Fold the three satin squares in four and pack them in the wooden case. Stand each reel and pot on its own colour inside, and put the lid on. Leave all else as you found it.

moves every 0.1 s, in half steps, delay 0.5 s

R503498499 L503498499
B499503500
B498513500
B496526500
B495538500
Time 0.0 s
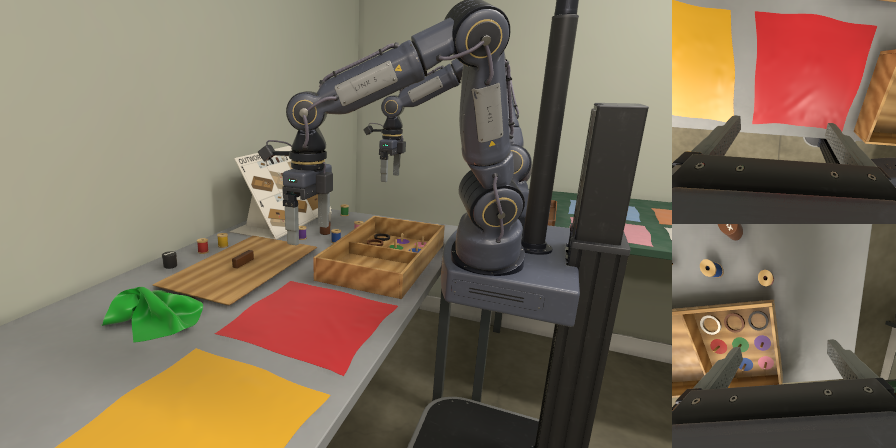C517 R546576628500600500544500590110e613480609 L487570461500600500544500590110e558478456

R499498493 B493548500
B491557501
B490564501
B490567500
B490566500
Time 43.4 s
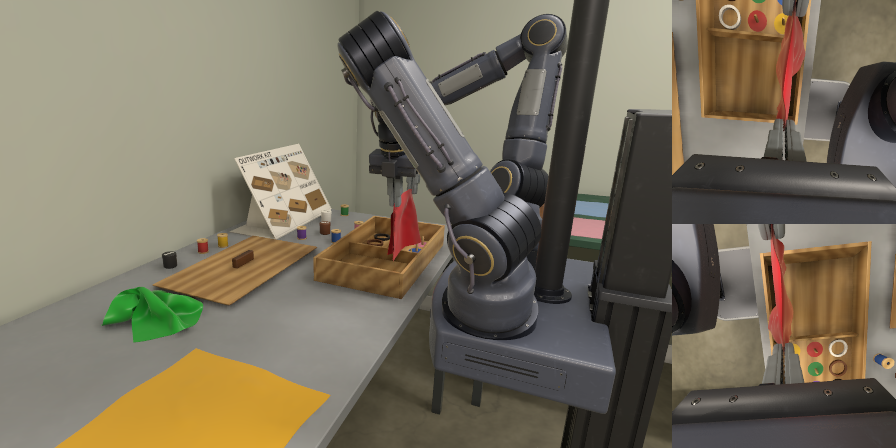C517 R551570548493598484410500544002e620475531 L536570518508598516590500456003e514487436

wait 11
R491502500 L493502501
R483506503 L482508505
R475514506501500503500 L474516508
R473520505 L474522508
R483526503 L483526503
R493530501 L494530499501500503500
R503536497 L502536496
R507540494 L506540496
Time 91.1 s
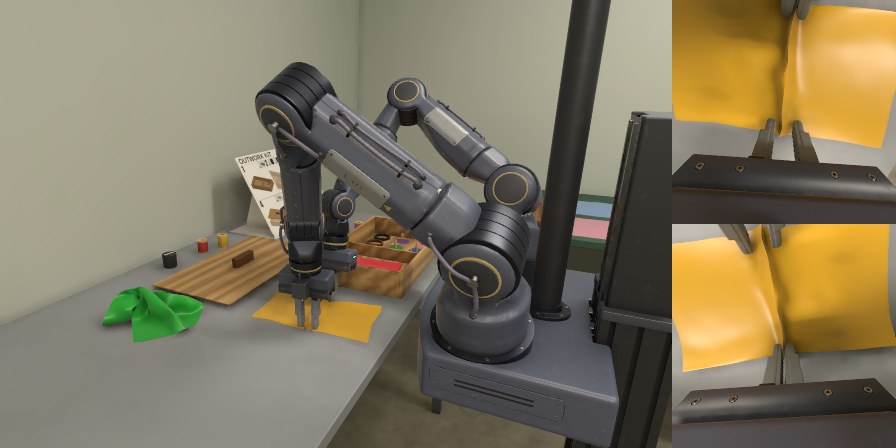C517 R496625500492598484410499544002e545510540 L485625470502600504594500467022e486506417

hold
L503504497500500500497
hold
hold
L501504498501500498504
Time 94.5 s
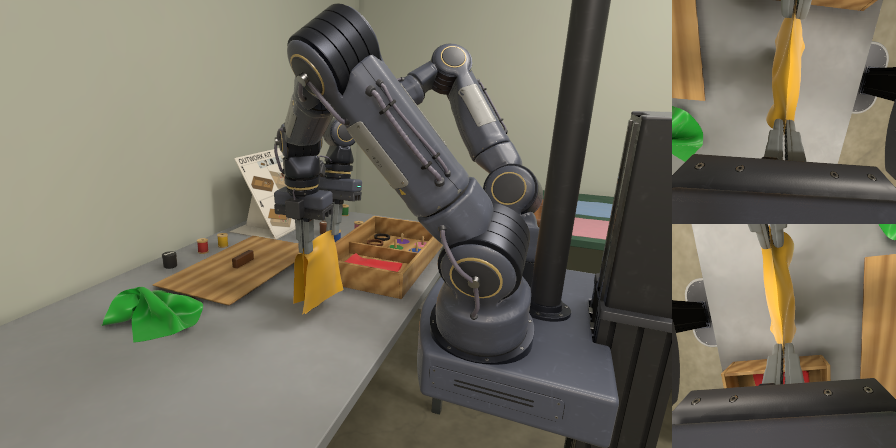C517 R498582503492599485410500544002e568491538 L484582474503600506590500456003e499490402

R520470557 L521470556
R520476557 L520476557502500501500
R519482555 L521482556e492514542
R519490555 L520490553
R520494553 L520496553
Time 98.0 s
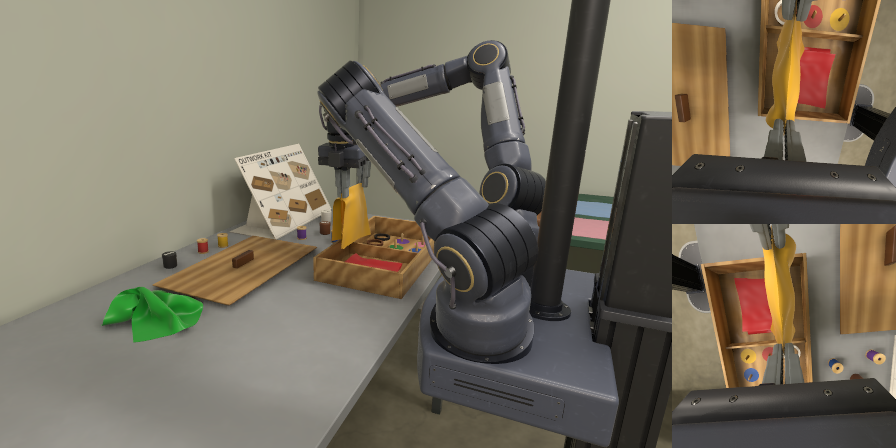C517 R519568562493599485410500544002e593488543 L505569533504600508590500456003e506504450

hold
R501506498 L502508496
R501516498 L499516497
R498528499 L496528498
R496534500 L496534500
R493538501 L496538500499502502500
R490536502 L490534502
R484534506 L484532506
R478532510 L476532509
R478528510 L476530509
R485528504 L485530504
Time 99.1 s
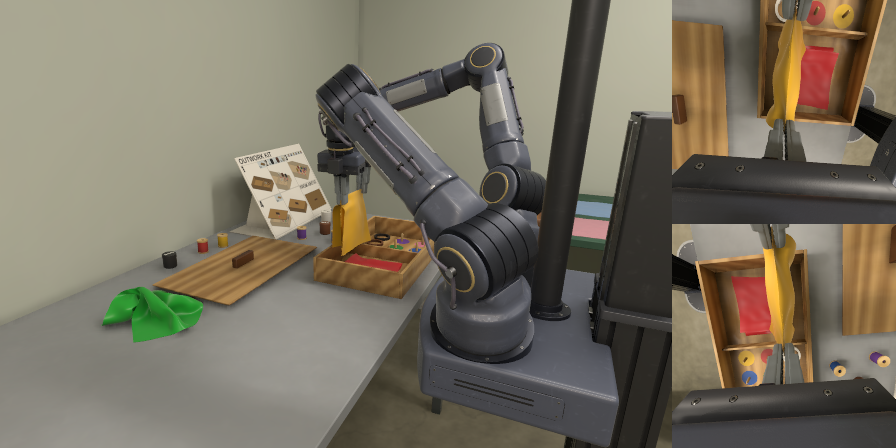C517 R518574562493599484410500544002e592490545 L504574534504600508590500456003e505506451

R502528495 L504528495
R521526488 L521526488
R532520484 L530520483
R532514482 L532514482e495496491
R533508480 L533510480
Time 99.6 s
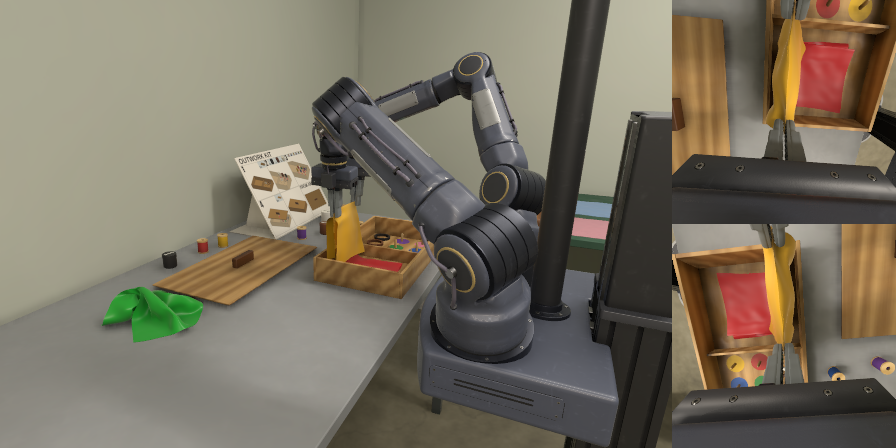C517 R514583565493599484410500544002e587495550 L500583536504600507589500455003e504511454

R538508480 L536508479
R540508481 L539508478
R538508480 L538508480
R535510481 L535512481
R532514482 L532514482
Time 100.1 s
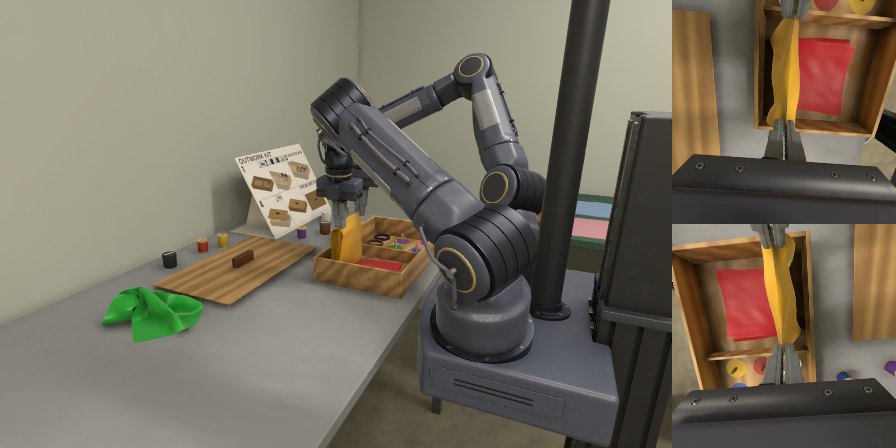C517 R518590562492599485410500544002e589495550 L504590534503600507589501455003e503511453

R532518482 L531518481
R530522483 L530522483
R529524485 L529524485
R527526484 L529528485
R527528484 L527528484
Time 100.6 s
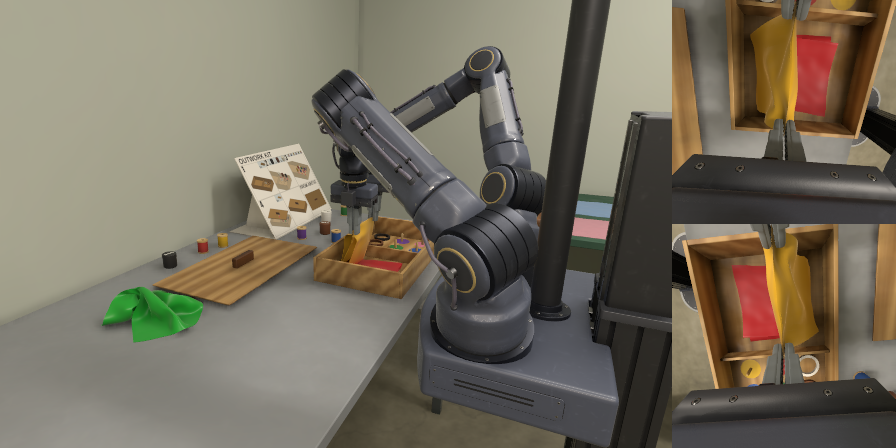C517 R527592558492599485410500544002e594491547 L513592529503600508590501456003e504507451

R526530486 L525530483
R526530486 L524530485
R524530487 L524532487
R521530488 L524530487
R521530488 L522532486
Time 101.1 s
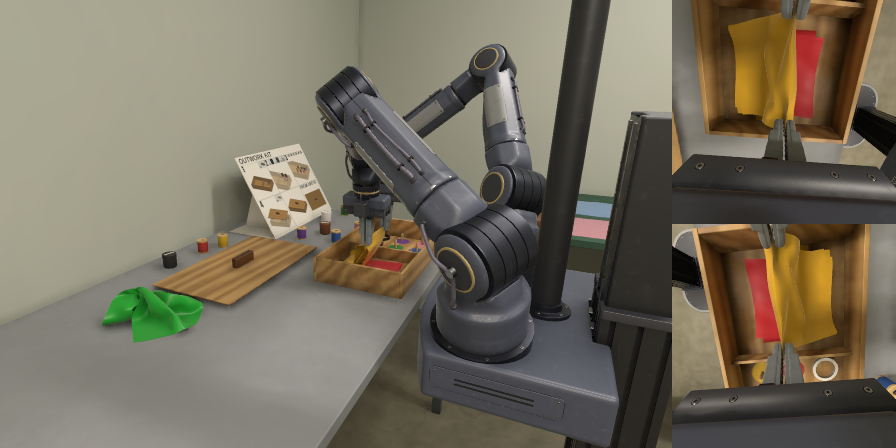C517 R535598554492599485410500544002e597490545 L521599525503600507590500456003e505506451

R521532488 L519532487
R521534488 L518534489
R521534488 L520534489
R518532489 L518534489
R513526491 L514526489
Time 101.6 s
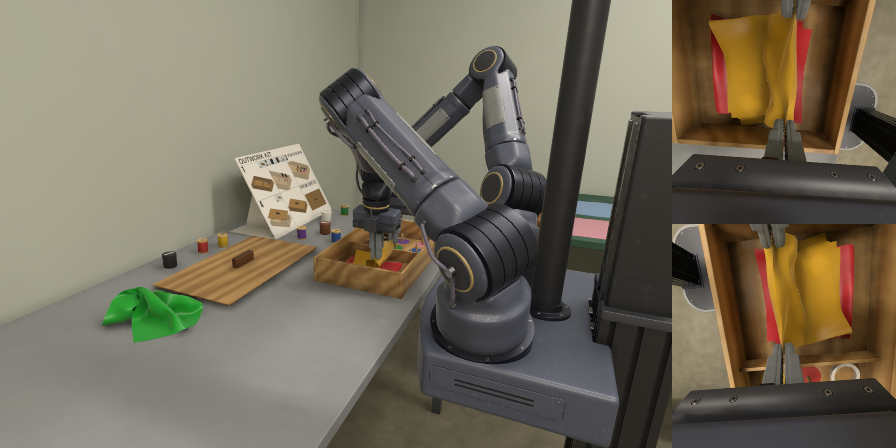C517 R541607551493599485410500544002e597491547 L527607522503600507590500455003e507507453

R510520493e500516515 L510520492
R507510494e503512512 L506510496
R503502497e502504505
Re499500502
hold
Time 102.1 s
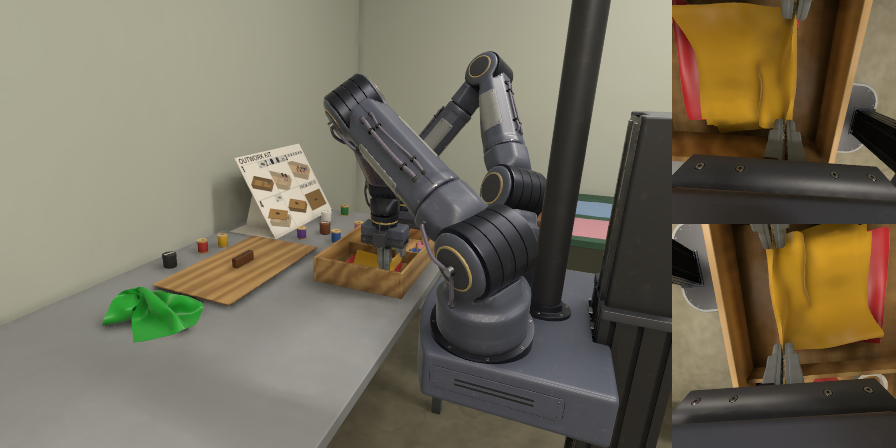C517 R546616549492599485410500544002e596494550 L532616520503600507590500455003e509509457

R501498498500500500515 L501498498500500500515
hold
R503498499 L503498497501498498500
R506498496 L509498495
R510498493500498500500 L511498494
R516498490 L518496490
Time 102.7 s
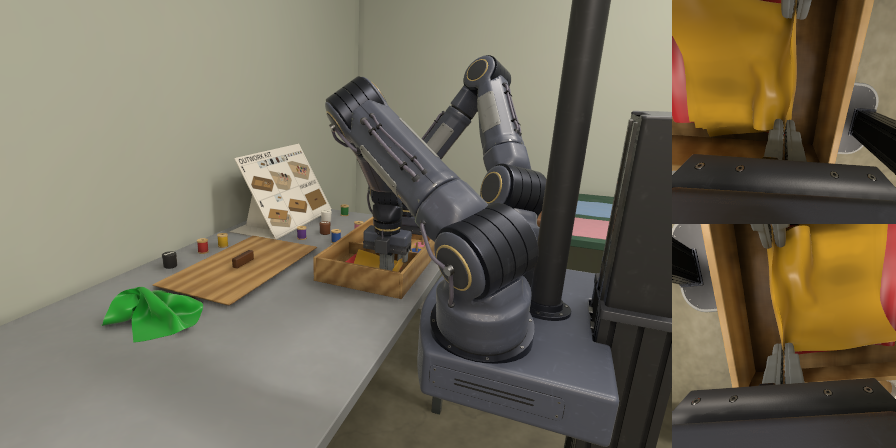C517 R547619548493599485410500544002e596496552 L533619519503600507590500455003e509510458

R518496489 L518496489
R516490490 L515490491
R509480495 L507482494
R503464497 L502464496e492488483
R499450497 L499450497
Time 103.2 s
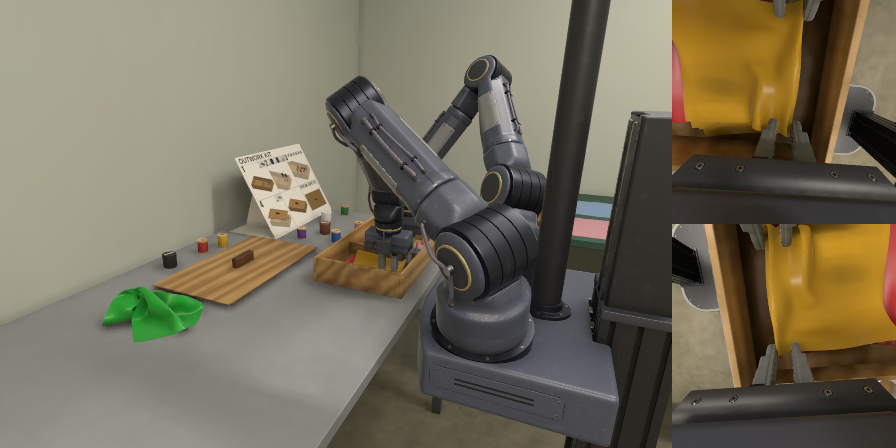C517 R548619548493598484410500544017e596496552 L534619519504600508590500456018e509510458

R495444498 L496444498
R491446500 L493444501
R483446503 L481446502
R472444505 L472444505
R462442507 L463444505
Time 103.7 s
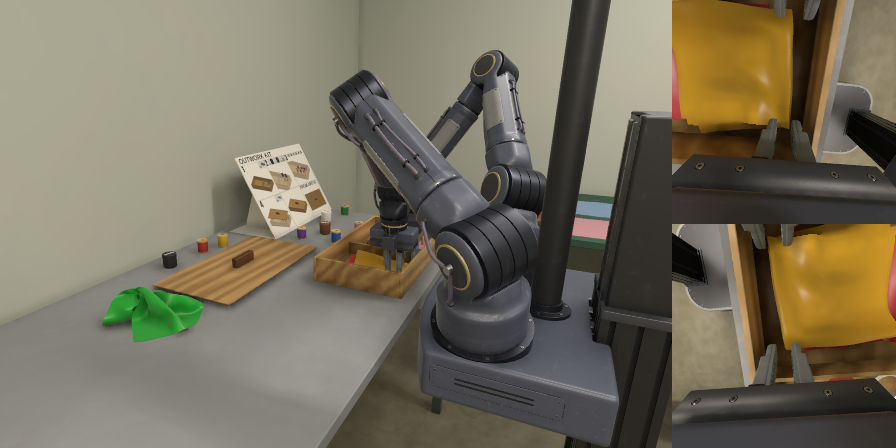C517 R551615546493598484410500544017e600493548 L537615517504600508590500456018e510507457

R457444507 L458444505
R462454507 L462454507
R470464504 L470466504
R484480501 L484482501
hold
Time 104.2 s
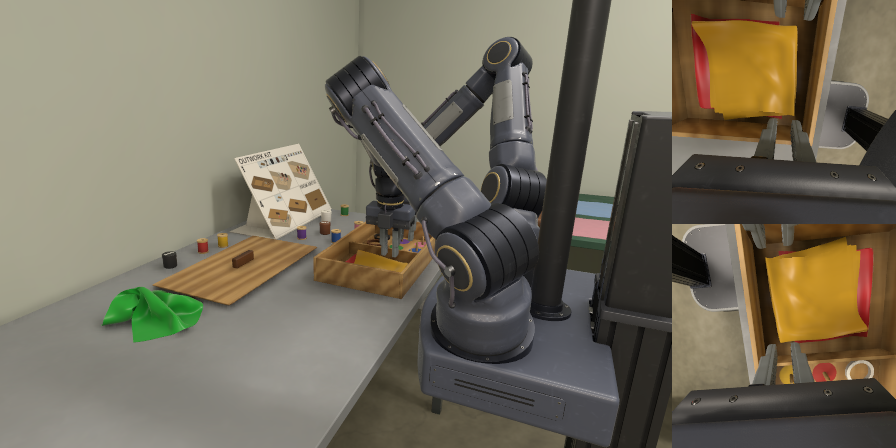C517 R547601547493599484410500544017e603486540 L533601518504600508590500456018e509502450

hold
hold
hold
B500501500
B502507500
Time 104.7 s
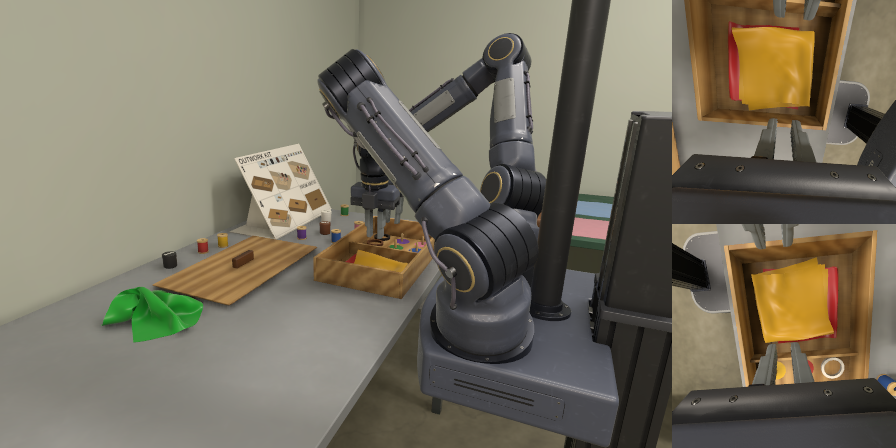C517 R539590549493598484410500544017e602485538 L525591520504600508590500456018e506500446

B505519500
B508533500
R497496492500500500500 B511545500
B514554499
B516561499
B516563500
B515562500
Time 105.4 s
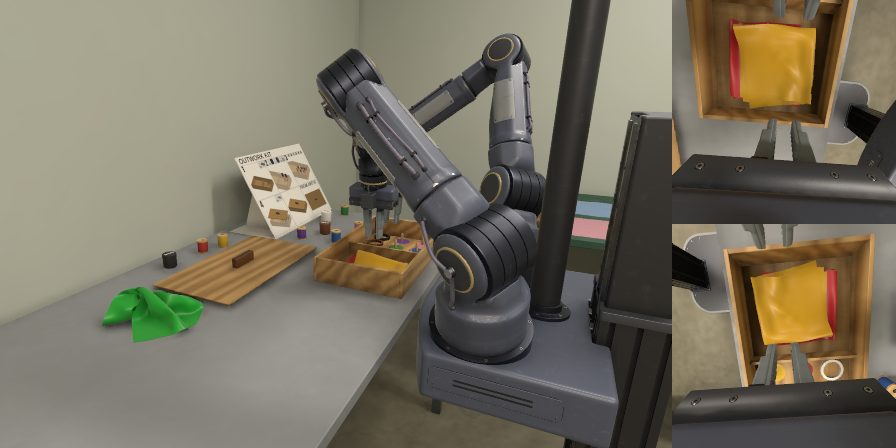C517 R537591547492598484410500544017e600485536 L523591518504600507590500456018e504500443

B514556500
B512546500
R504500502 B509535500
B505522499
L503498499 B502509500
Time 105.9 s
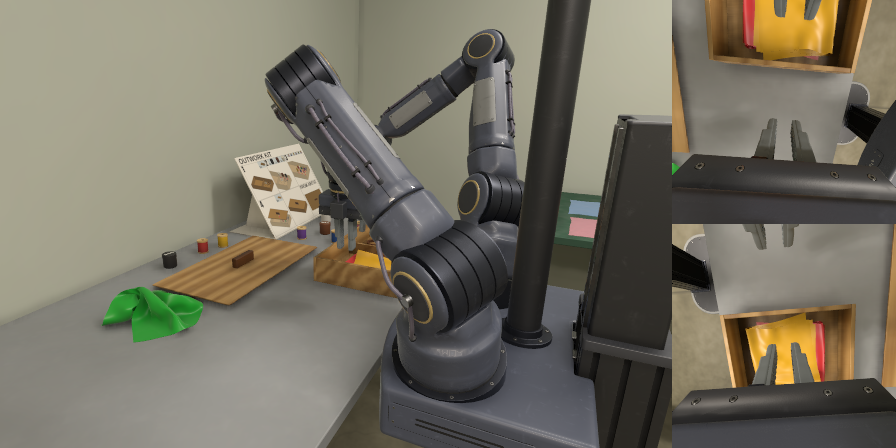C517 R518590525493598484410500544017e582485514 L504591496504600508590500456018e486500421

hold
hold
hold
hold
hold
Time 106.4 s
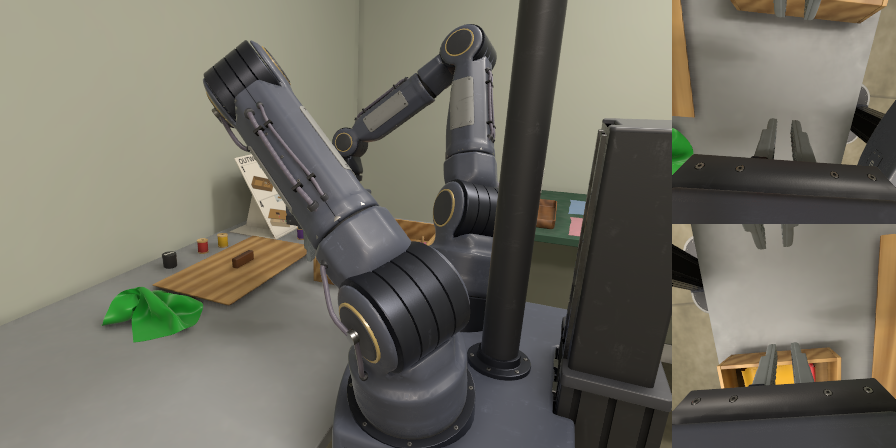C517 R504590507493598484410500544017e567485497 L489591478504600508590500456018e471500405

hold
R490498498500502500522 L484498486500496500522
R477498496 L463498475500492500500
R460498495503504499500 L439498461500488500500
R450498495503506499500 L422500454500486500500
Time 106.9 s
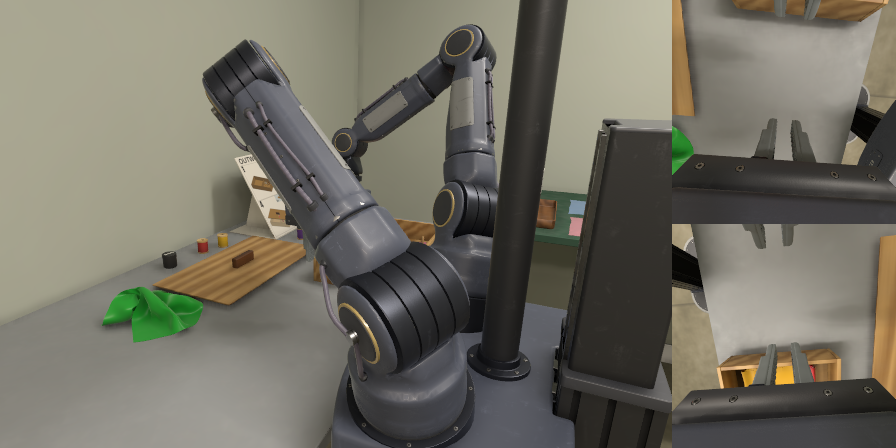C517 R504590507492598484410500544017e567485497 L489591479504600508590500456018e471500404

R443498494502508501500 L417500451500484500500
R442500493502508501500 L416498453500484500500
R438498492503506499500 L418498454500484500500
R437498493503506499500 L419498457500482500500
R435498493502506501500 L421498462500482500500
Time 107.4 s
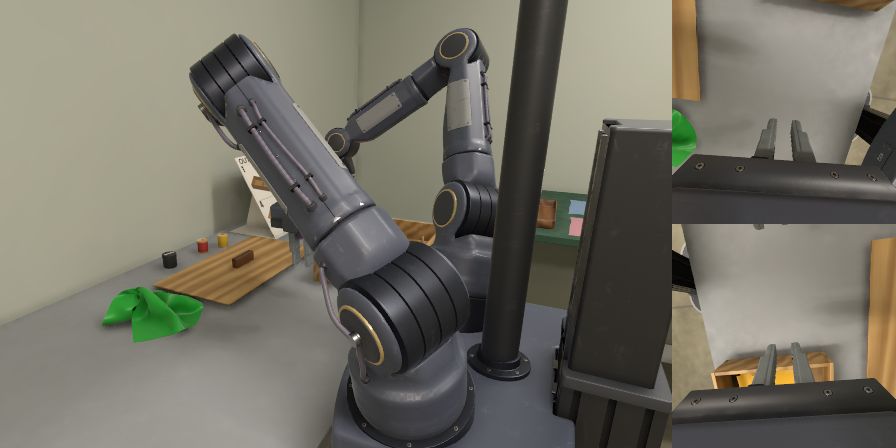C517 R498590507493599485411500546026e565486499 L480590473504600508592500462022e468499399

R437498493500506500500 L423498467501484503500
R433498492500508500500 L425500468499484502500
R433498492503508499500 L426498473500484500500
R432498491503506499500 L427498476500482500500
R431498493502506501500 L428498480500482500500
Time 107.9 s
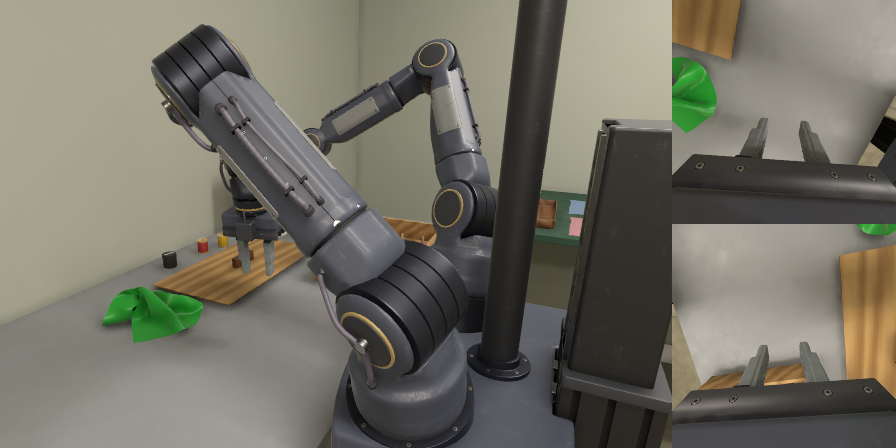C517 R482590506492599487414500551039e554491505 L459590462503600508597499476040e462497387

R429500492502508501500 L432500485500484500500
R427500491502508501500 L432500489500484500500
R427500491502508501500 L433502492501482503500
R425502492502510501500 L435502493501480503500
R424504489500510500500 L436504495500480500500
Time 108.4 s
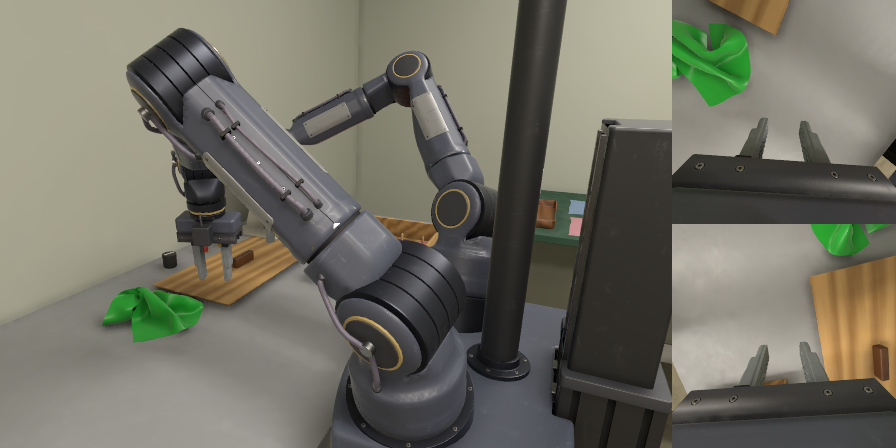C517 R464590505493599488417501556039e541497507 L439590455501600509600500491040e458499381

R419508490500510500500 L435506497500478500500e477536512
R417510489502510501500 L436510500500478500500
R417510489501510503500 L438510501499480502500
R415510488501510503500 L438512505499480502500
R417512489500510500500 L444512507502480501500
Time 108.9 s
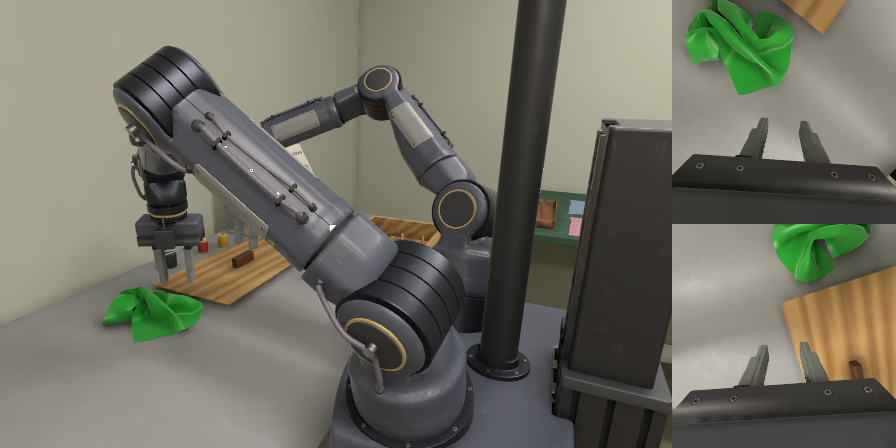C517 R445591503492599489422500563039e525504506 L422591453499600509600500507040e454503381

R428510489500508500500 L455510508502484501500
R449508492502506501500 L465506504500488500500
R476502496501504503500 L485502504
hold
hold
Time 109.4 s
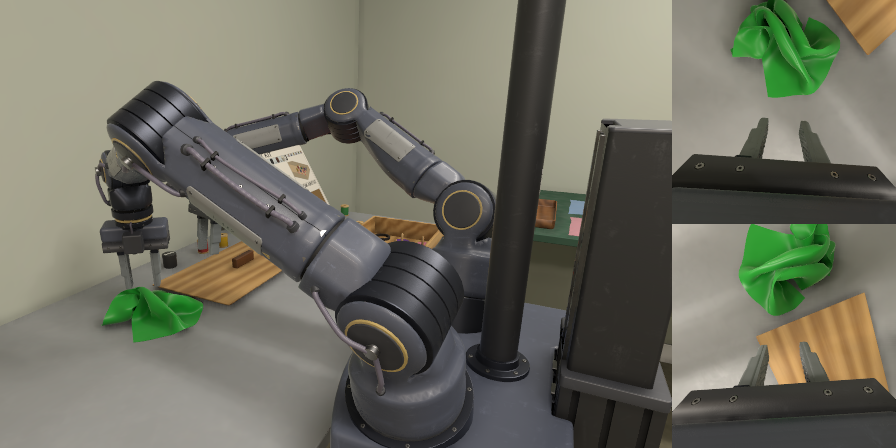C517 R423594500491599490428500569039e507516501 L405594454498600508597500525040e449512385

R502498501 L501498498
hold
hold
R502502496500494500494 L504502500499500502494
R500506496503486499500 L505506502501498503500
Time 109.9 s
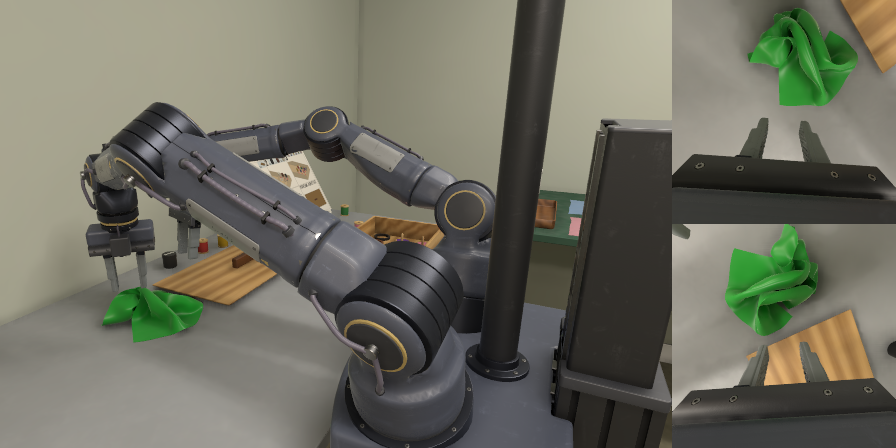C517 R414595499490599490431500572039e497525495 L399595455498600508595499532040e447518389

R498512495503478499500 L507510503
R497516492501472498500 L507516503500496500500
R497518492500470500500 L506520505
R498520490502468501500 L508520506500498500500
R499522493502468501500 L506520505500496500500
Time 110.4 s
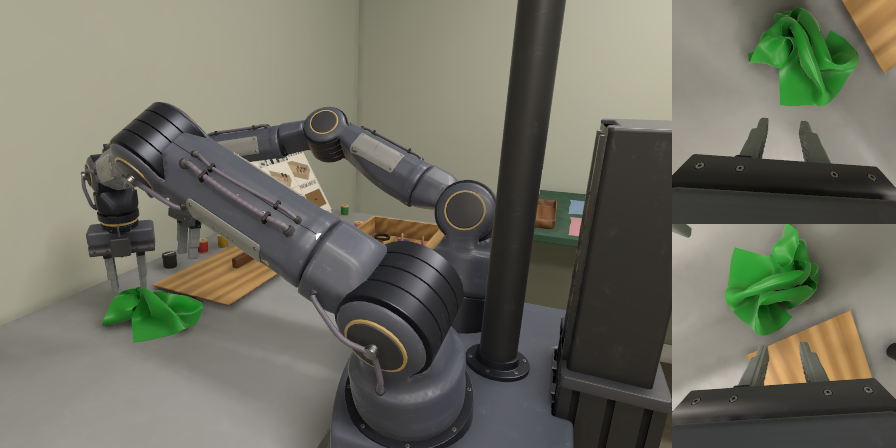C517 R414596499490599490429500570039e497525495 L399596455497600508595500532040e447518390

R500524491503468499500 L507524503
R499526493503470499500 L506526505500498500500
R499526493501470498500 L505526502502498501500
R499526493501468498500 L505528502502496501500
R499528493502468501500 L504530502500496500500
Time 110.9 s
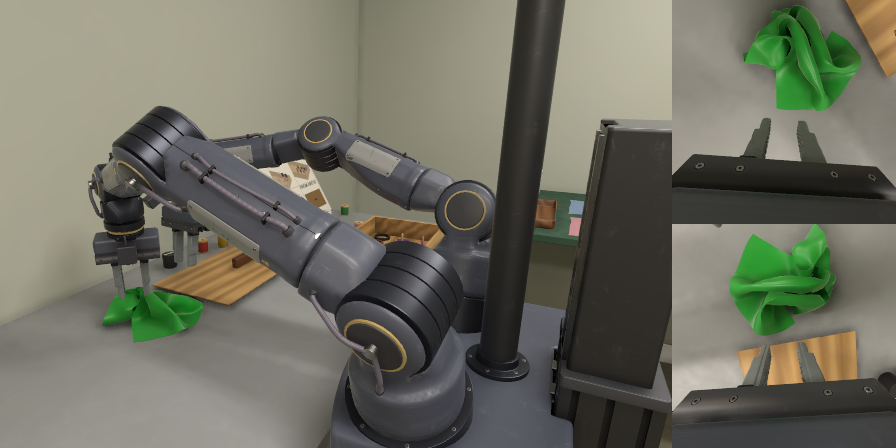C517 R412601497493599490413500550033e494530493 L400601457497600508594500535034e447520391

R501530492502474501500 L505528504
R502530495502482501500 L505528504
R501532494503488499500 L503532503
R501534494503492499500 L501536503
R501538492502492501500 L502538501
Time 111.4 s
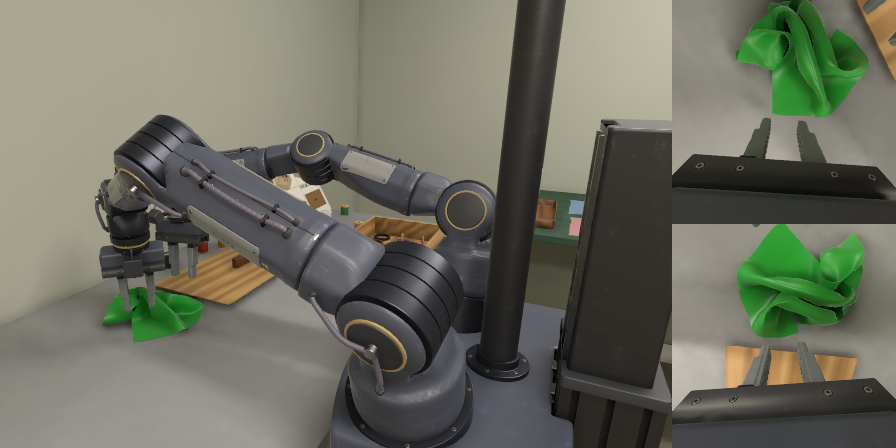C517 R411608496498599489403500523033e490537491 L401608458496600508593500538034e447522392

R502538495502492501500 L504538502
R502532495 L502530501
R502522495500496500500 L502522501
R503510497 L500510500
R503502499
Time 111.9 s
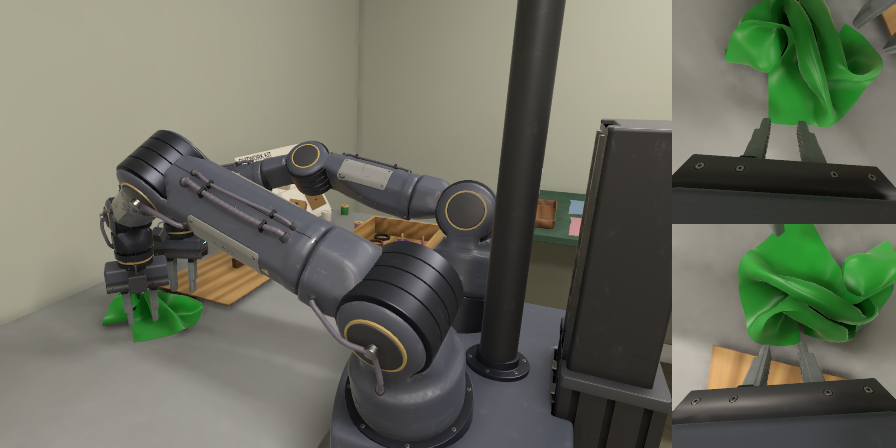C517 R411617494500600491400500509033e488542489 L402617459497600508593500538034e446527395

hold
hold
L503500499
R503502499 L503502499
R503504499 L503504499
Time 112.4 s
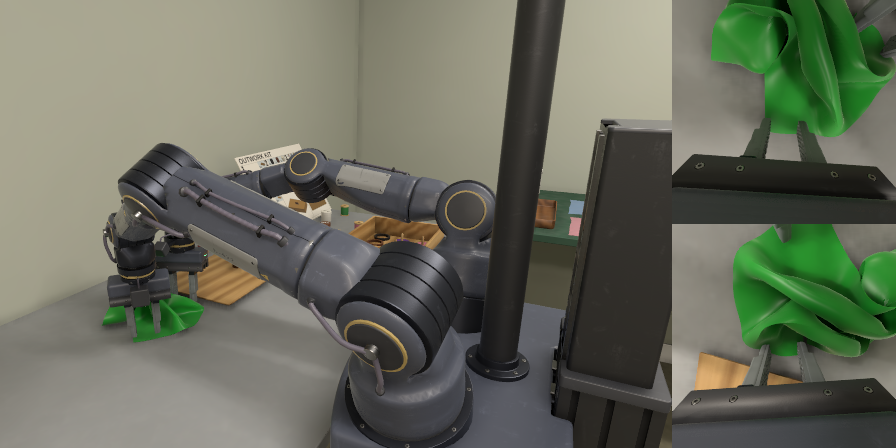C517 R411623494500600491400500505033e487546489 L402623460496600508593500538034e445531396

R503506497 L501504498
R503504497 L501504498
R503504497 L503506499
R503504499 L502506501
R503506499 L502506501
R503508499 L503506499
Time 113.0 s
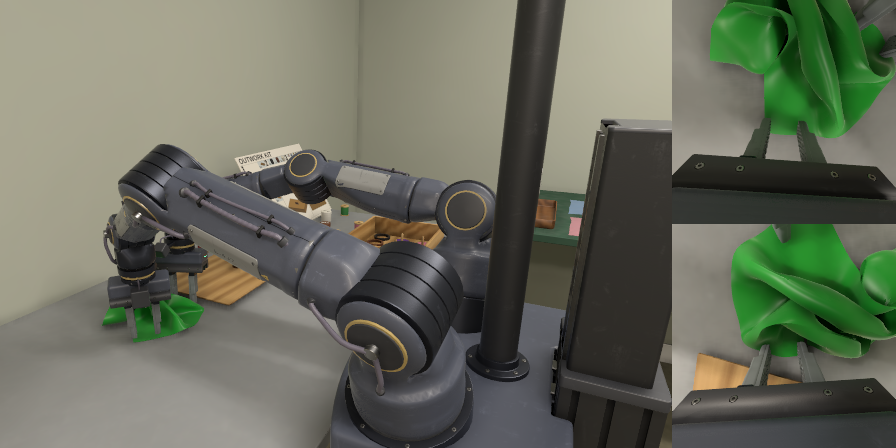C517 R411624494500600491400500505033e487546488 L402624460497600508593500538034e445532396

hold
R503506499
hold
hold
R503506499500500500493 L503506499500500500493
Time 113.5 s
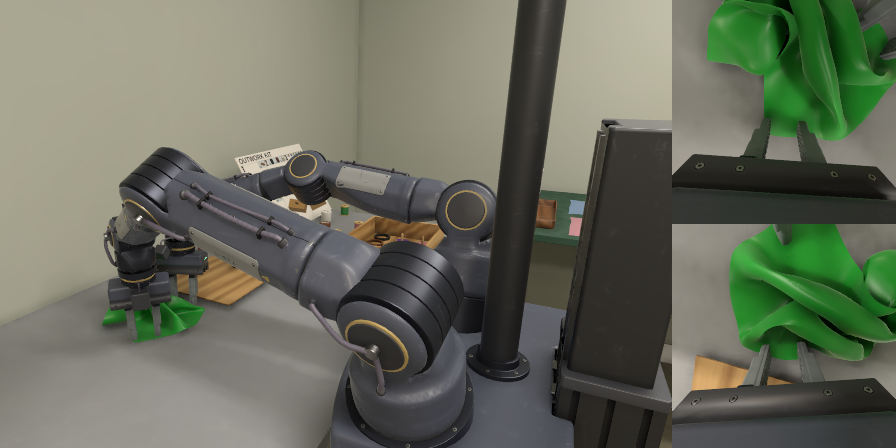C517 R411625493499600491400500505033e487547488 L402625460496600508592500538034e445533397

L503504499
hold
R503504499501500498504 L503504499500500500504
L503506499500500500493
R505504498500500500493
L501504498500500500493
L501504498500500500504
R503504497501500498504 L503504497500500500493
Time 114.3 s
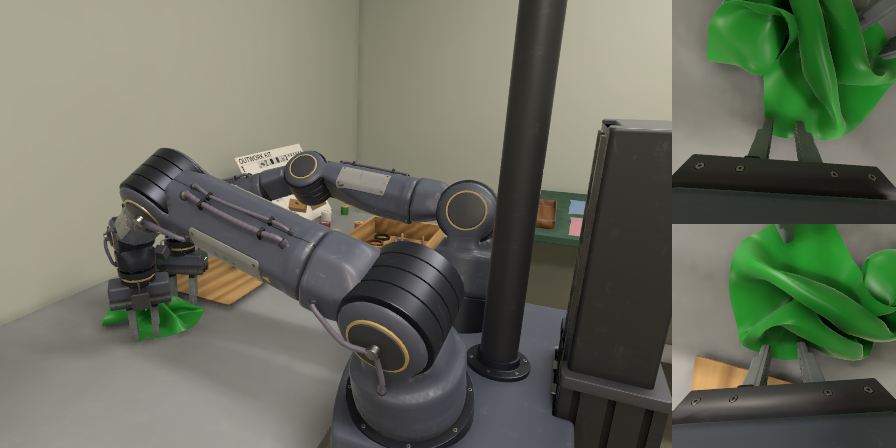C517 R411625493499600491400500505028e487547488 L402625460497600508592500538027e445533397

R503506497500500500493
hold
L503504499500500500504
R503504497499498497504 L501506498500500500504
L501506498500500500504
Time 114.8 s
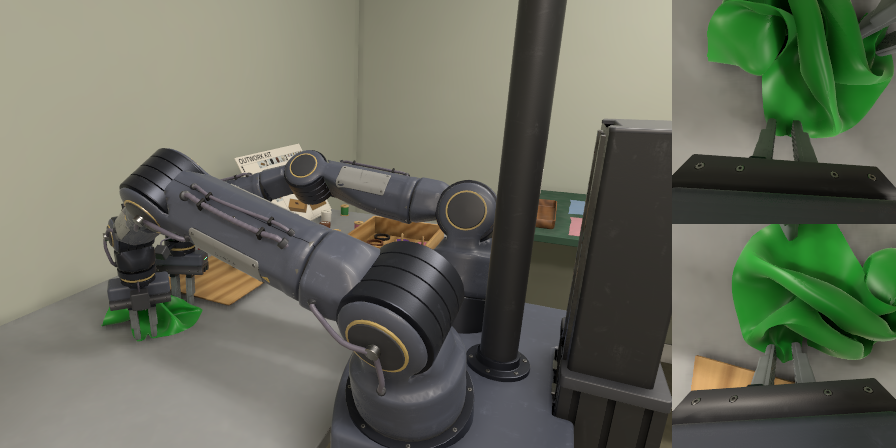C517 R411625493499600492400500506020e487547488 L402625460497600508592500538020e445533397

R503504497500500500495
R503506497 L503504497
L503504497500500500504
R505504498499500497504
L501506498500500500504
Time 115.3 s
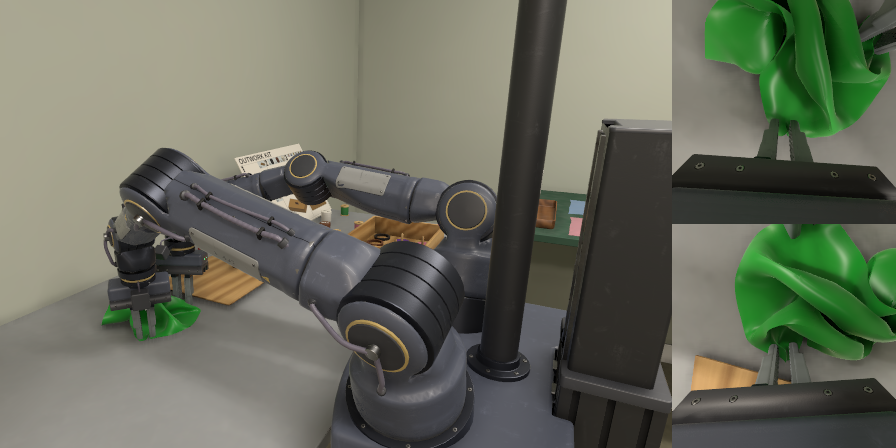C517 R411625493500600492400500505013e487547488 L402625460497600509592500538013e445533397

R503506497500500500497
R503506499500500500497
R503504499
L502504496
R503506497500500500497
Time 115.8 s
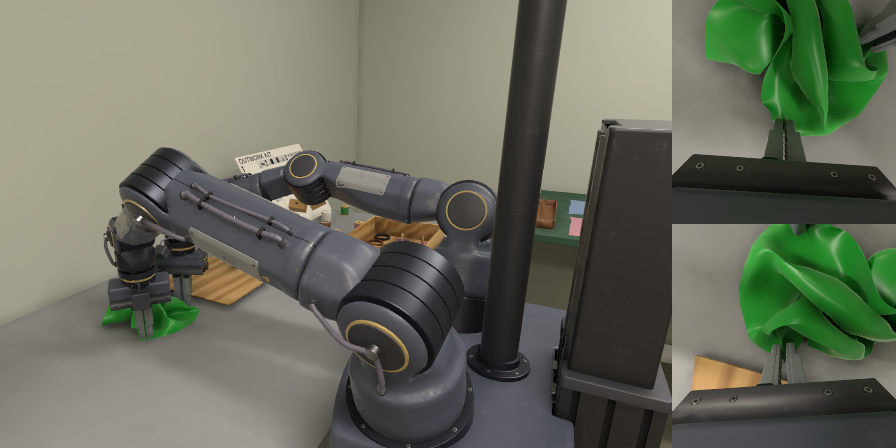C517 R411625493500600492400500506006e487547488 L402625460497600509592500538002e445533397

hold
R503504497
R503504497500498500504
L501506498
hold
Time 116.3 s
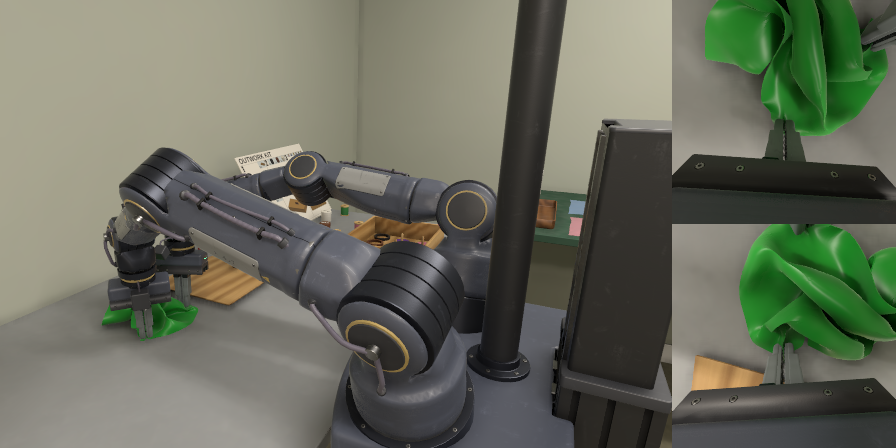C517 R411625494500600492400500506002e487547488 L402625460497600509592500538002e445533397

hold
L503504497
hold
hold
R505498498498508499500 L501498494498498499500
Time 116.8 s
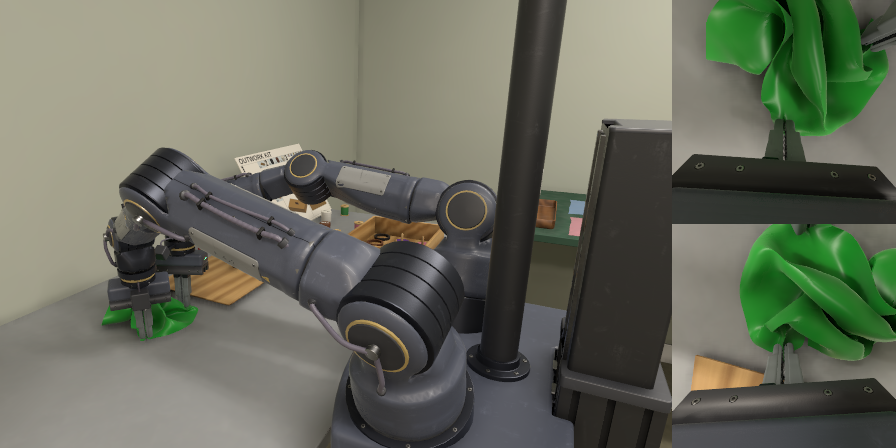C517 R411625493499600492400500505002e487547488 L402625460497600509592500538002e445533397

R506490496500516500500 L499490488498494499500
R508478497501524498500 L498476481498490499500
R511466496501530498500 L497466477498490499500
R511462496503534499500 L496462476498488499500
R511462496503536499500 L496462476496488498500
R511462496501534498500 L497462477496488498500
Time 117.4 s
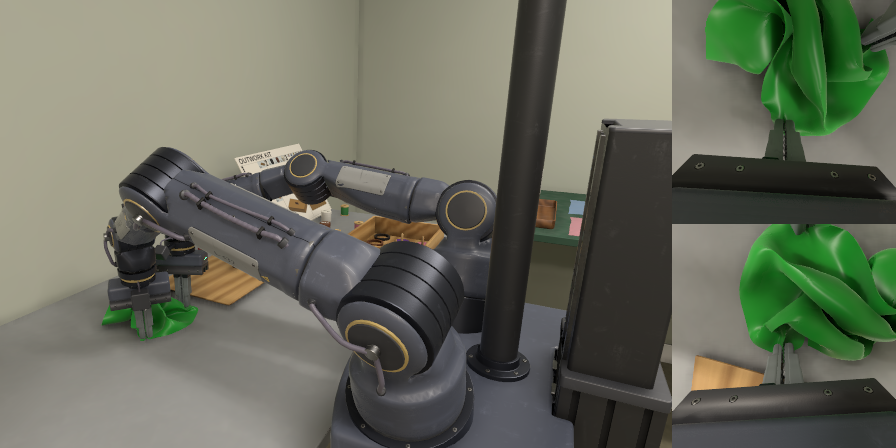C517 R411625493499600492400500507002e487546488 L402625460497600508592500539002e445533397

R511462496501534498500 L497462479498488499500
R511462496502534501500 L498462479498488499500
R511462494502534501500 L499464478496488498500
R513462495501534498500 L500464480498488499500
R511464494501534498500 L502462481498488499500
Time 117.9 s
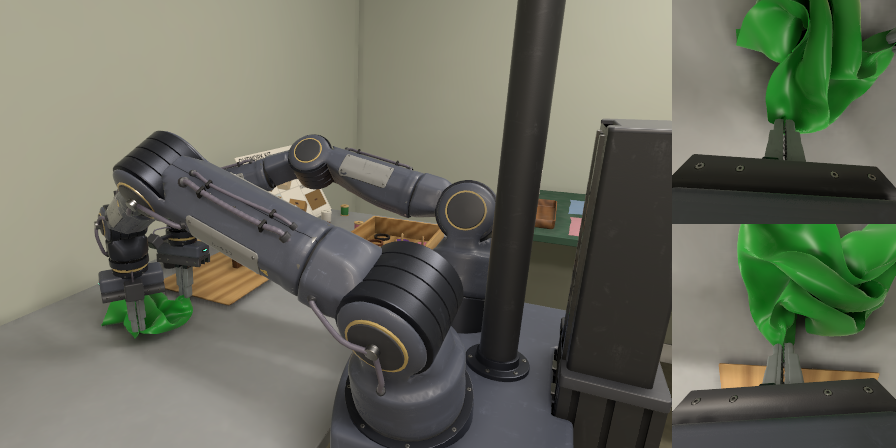C517 R413618493498600494406500533002e489538490 L400618454497600506588500547002e445527393

R512464492501536498500 L502462481498488499500
R511462490501534498500 L504464482498488499500
R512464488502534496500 L505464480498488499500
R512464488502534496500 L505464480498488499500
R513464486501534498500 L505464480499486497500
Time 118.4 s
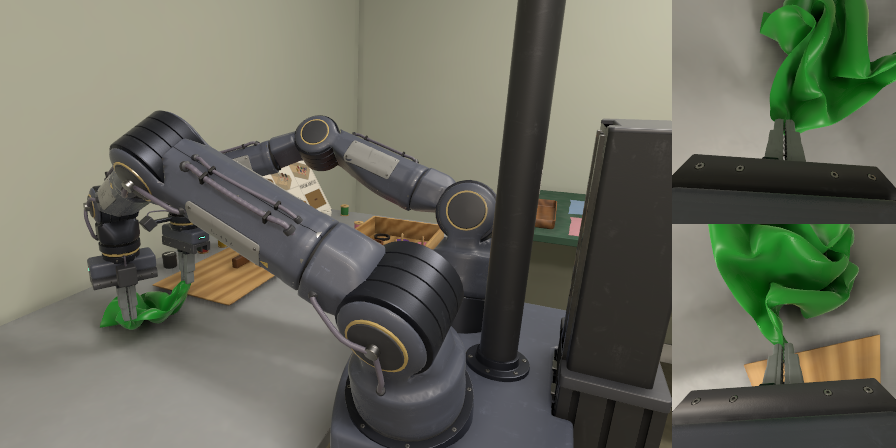C517 R415608492497600495420500560002e493528490 L399608449497600504583500556002e447520390

R512462488501534498500 L506464481499486497500
R512462488501534498500 L506462481498488499500
R512462483501536498500 L508460482498488499500
R512460483501536498500 L508460482498488499500
R511460485501534498500 L508462482498488499500
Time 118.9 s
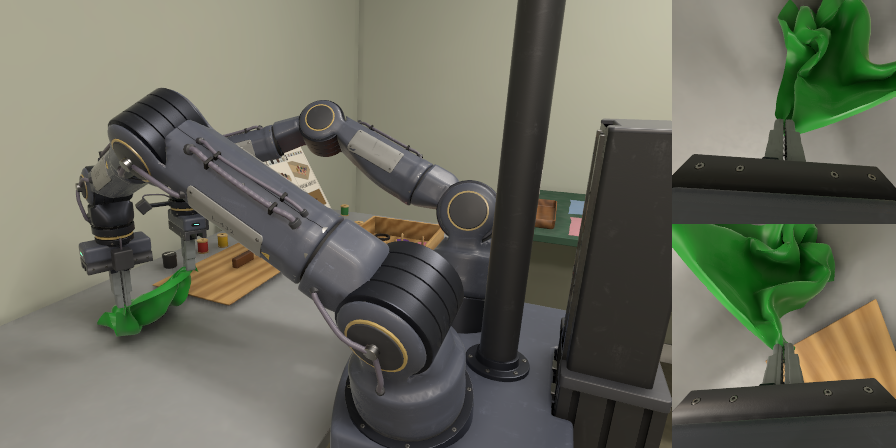C517 R418599490498600497443501582002e495520488 L400599445498600502576500565002e449514386

R511458485501534498500 L508460482498488499500
R513460486501534498500 L508458482499486497500
R513456486501534498500 L507454484499486497500
R512454483501532498500 L507454484498488499500
R511454485501528498500 L507454485500490500500
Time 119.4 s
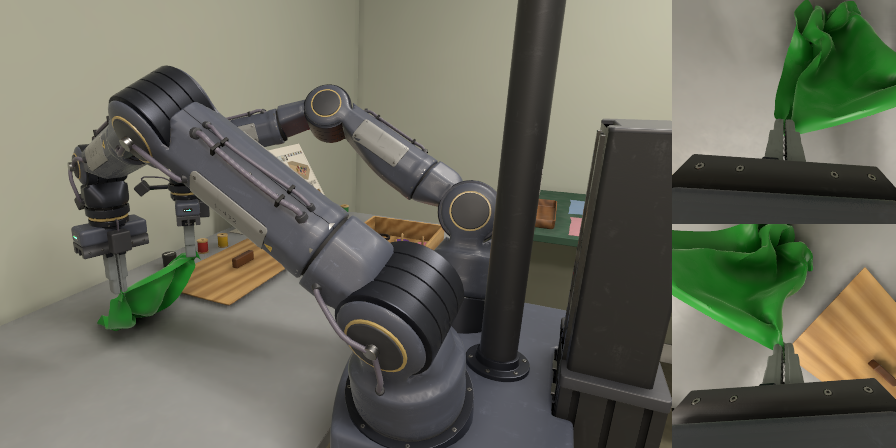C517 R420590486499600499471501596002e498513485 L401590440499600501568500573002e451508383

R511450485500524500500 L507452485500492500500
R512450488500520500500 L507450485500492500500
R513446486500520500500 L508446486500490500500
R513446486500522500500 L508444486500490500500
R513444486500522500500e507488494 L508444486500492500500
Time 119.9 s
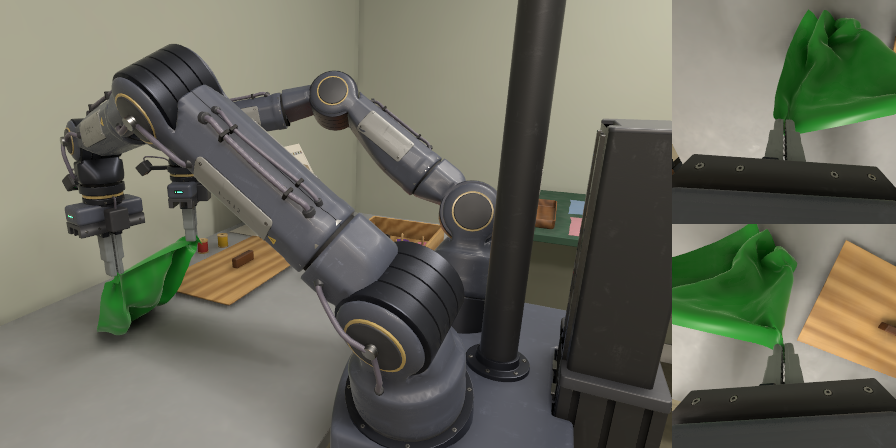C517 R423579483500600499501501600002e500507482 L403579436500600499559500581002e455502380

R511442485500522500500e506488492 L508442486500492500500
R510442487500522500500 L508442488500492500500
R511440485500522500500 L508440488498492499500
R513442486501520498500 L508442488498492499500
R511450490501516498500 L507450490499492502500
